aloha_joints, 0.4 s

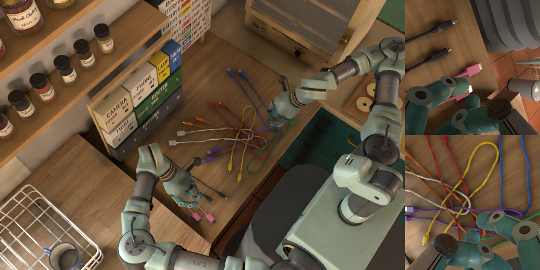R joints 92 74 -98 144 -136 81 25, 384 -266 114, 38 19 -90, -81 -40 -43, 21, tips 0 28 102, 12 7 147, -12 7 147. L joints 84 31 -95 90 -96 117 -149, 387 125 84, -64 -14 -76, -74 -17 65, 21, tips 0 -28 100, 12 -7 147, -12 -7 147. Torso joints 385. Base. Camera 148 435 1333, 27 -36 -89, -77 -64 2
[1.460, 0.544, -1.663, 1.563, -1.679, 2.038, -2.595, 0.14, 0.000, -0.028, 0.100, 0.012, -0.007, 0.147, -0.012, -0.007, 0.147, 1.613, 1.296, -1.710, 2.521, -2.376, 1.416, 0.441, 0.15, 0.000, 0.028, 0.102, 0.012, 0.007, 0.147, -0.012, 0.007, 0.147, 0.385, 0.000, 0.000, 0.000]

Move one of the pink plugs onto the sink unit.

[1.467, 0.420, -1.794, 1.495, -1.753, 2.071, -2.853, 0.14, 0.000, -0.028, 0.102, 0.012, -0.007, 0.147, -0.012, -0.007, 0.147, 1.613, 1.296, -1.710, 2.521, -2.376, 1.416, 0.441, 0.14, 0.000, 0.028, 0.101, 0.012, 0.006, 0.147, -0.012, 0.006, 0.147, 0.385, 0.000, 0.000, 0.000]
